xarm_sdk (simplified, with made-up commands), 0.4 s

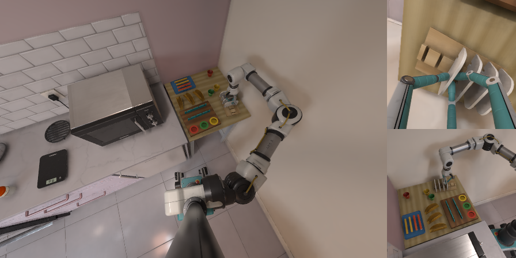R 631 -412 946, 2 -21 -98, 100 7 0, 8, tips 0 -11 200, 9 6 199, -8 6 200. Base. Camera 92 -19 1813, 38 -6 -92, -16 -99 0
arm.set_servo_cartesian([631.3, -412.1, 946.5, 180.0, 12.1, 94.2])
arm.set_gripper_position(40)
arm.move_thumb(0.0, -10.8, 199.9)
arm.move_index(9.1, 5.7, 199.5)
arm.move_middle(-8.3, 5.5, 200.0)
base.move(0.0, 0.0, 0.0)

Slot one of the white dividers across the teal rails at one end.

arm.set_servo_cartesian([630.8, -411.3, 950.3, 180.0, 12.1, 94.3])
arm.set_gripper_position(0)
arm.move_thumb(0.0, 1.6, 195.1)
arm.move_index(-3.7, -2.3, 194.0)
arm.move_middle(5.7, -3.3, 193.7)
base.move(-0.1, 0.0, 0.0)
